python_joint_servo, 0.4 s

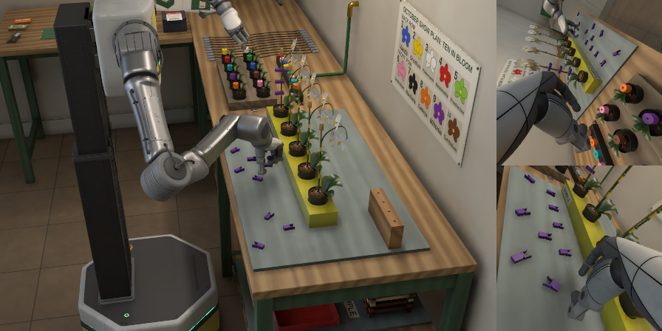R joints 4 60 -35 133 44 -55 4, 439 -251 59, 0 -2 -100, 63 78 -1, 17, tips 16 27 122, 18 74 124, 7 47 80, -11 44 72. L joints 22 109 -47 138 103 -15 -66, 462 377 221, 50 4 -87, -8 100 0, 13, tips 16 -30 123, 18 -71 124, 7 -47 80, -11 -44 71. Torso joints 813. Base. Camera 133 -1901 1163, 12 83 -54, 99 -16 -2
right.servo_j([0.069, 1.042, -0.612, 2.329, 0.776, -0.965, 0.076])
right.gripper.move(0.017)
right.move_thumb(0.016, 0.027, 0.122)
right.move_index(0.018, 0.074, 0.124)
right.move_middle(0.007, 0.047, 0.080)
right.move_ring(-0.011, 0.044, 0.072)
left.servo_j([0.389, 1.897, -0.819, 2.414, 1.800, -0.258, -1.159])
left.gripper.move(0.013)
left.move_thumb(0.016, -0.030, 0.123)
left.move_index(0.018, -0.071, 0.124)
left.move_middle(0.007, -0.047, 0.080)
left.move_ring(-0.011, -0.044, 0.071)
torso.move(0.813)
base.move(0.000, 0.000, 0.000)

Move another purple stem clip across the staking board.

right.servo_j([0.018, 1.022, -0.614, 2.306, 0.734, -0.923, 0.073])
right.move_middle(0.007, 0.047, 0.081)
right.move_ring(-0.011, 0.043, 0.072)
left.servo_j([0.389, 1.895, -0.819, 2.413, 1.795, -0.259, -1.155])
left.gripper.move(0.012)
left.move_middle(0.007, -0.046, 0.080)
